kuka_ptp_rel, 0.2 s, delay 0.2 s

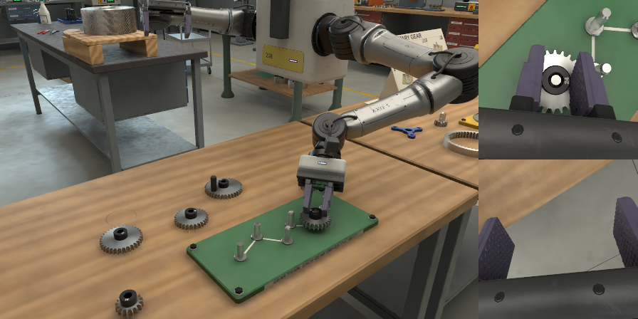R joints 98 15 -68 89 -91 89 6, 542 45 355, 25 38 -89, 92 -37 10, 94. L joints 59 83 -80 109 23 -57 -92, 508 565 61, 65 45 -61, 57 -82 0, 26. Torso joints 302. Base. Camera 1041 1018 493, -54 -72 -43, -80 60 -1

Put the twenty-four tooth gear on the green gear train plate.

R: PTP_REL {A1 -0.04, A2 0.07, A3 -0.02, A4 0.10, A5 -0.01, A6 0.00, A7 0.01}
L: PTP_REL {A1 0.15, A2 -0.16, A3 -0.37, A4 -0.04, A5 -0.20, A6 -0.01, A7 0.29}
L: GRIP(13.6)
